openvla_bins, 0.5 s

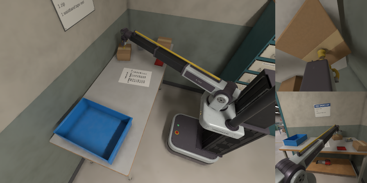R -147 -477 1445, -11 53 84, -85 -49 19, 0. Camera 943, 0 -62 -79

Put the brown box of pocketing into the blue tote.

128 132 134 128 127 127 0
